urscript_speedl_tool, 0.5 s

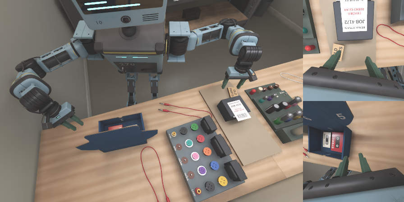R -378 636 242, 37 91 -17, -82 24 -51, 32. L 432 666 478, -1 99 -15, -100 0 2, 74. Base. Camera 795, -3 86 50, 100 3 0

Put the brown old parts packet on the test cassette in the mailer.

speedl(in_tool([0.000, 0.000, 0.000, 0.00, 0.00, 0.00]), a=5) # right
rq_move(181) # right
speedl(in_tool([-0.057, -0.117, 0.034, 0.00, -0.01, 0.03]), a=5) # left
rq_move(83) # left
set_base([0.000, 0.000, 0.000])
